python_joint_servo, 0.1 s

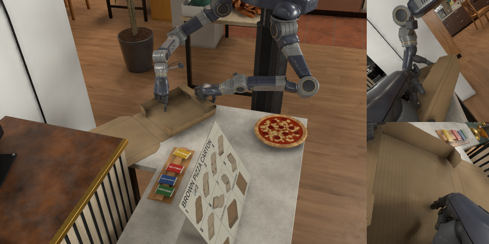R joints 34 58 -75 73 63 -66 -23, 564 -123 22, -5 -16 -99, 59 79 -15, 66, tips 17 -6 123, 14 105 124, 6 44 74, -10 40 66, -22 39 60. L joints 68 48 -109 106 65 -27 -21, 433 25 47, 21 -38 -90, -51 75 -43, 29, tips 16 -17 107, 16 -79 107, 6 -43 75, -10 -40 66, -21 -39 59. Torso joints 520. Base. Camera 1433 1200 1121, -47 -63 -62, -78 63 -5
right.servo_j([0.600, 1.013, -1.308, 1.277, 1.094, -1.150, -0.395])
right.gripper.move(0.066)
right.move_thumb(0.017, -0.006, 0.123)
right.move_index(0.014, 0.105, 0.124)
right.move_middle(0.006, 0.044, 0.074)
right.move_ring(-0.010, 0.040, 0.066)
right.move_little(-0.022, 0.039, 0.060)
left.servo_j([1.179, 0.833, -1.904, 1.858, 1.136, -0.467, -0.371])
left.gripper.move(0.029)
left.move_thumb(0.016, -0.017, 0.107)
left.move_index(0.016, -0.079, 0.107)
left.move_middle(0.006, -0.043, 0.075)
left.move_ring(-0.010, -0.040, 0.066)
left.move_little(-0.021, -0.039, 0.059)
torso.move(0.520)
base.move(0.000, 0.000, 0.000)

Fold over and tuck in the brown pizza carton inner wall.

right.servo_j([0.592, 1.015, -1.313, 1.267, 1.089, -1.157, -0.386])
right.gripper.move(0.063)
right.move_index(0.015, 0.101, 0.125)
right.move_ring(-0.010, 0.041, 0.066)
right.move_little(-0.021, 0.039, 0.059)
left.servo_j([1.161, 0.696, -1.826, 1.907, 0.752, -0.672, -0.094])
left.gripper.move(0.028)
left.move_thumb(0.015, -0.017, 0.106)
left.move_index(0.016, -0.078, 0.107)
